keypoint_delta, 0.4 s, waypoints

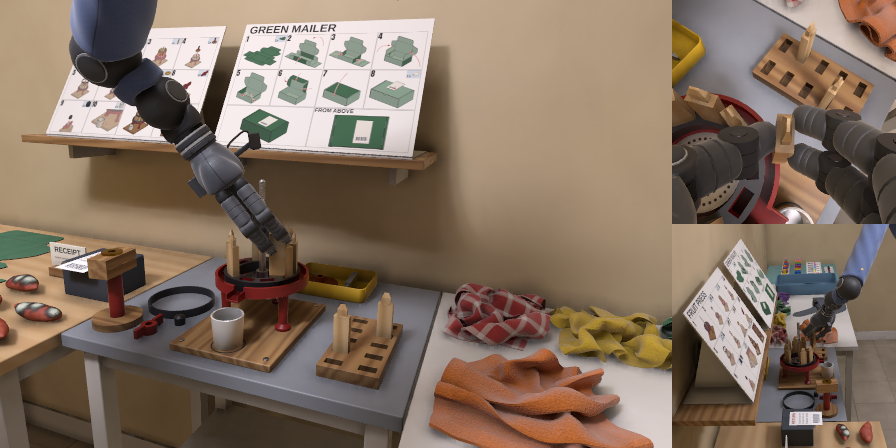R -97 200 711, 61 79 10, 20 -3 -98, 7, tips 0 -15 176, 15 14 178, -15 14 178. Base. Camera 395, 1 24 97, 100 -3 0

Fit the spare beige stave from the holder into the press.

R481505520497502501498501515t500513494i500490496m500489496 B500500500
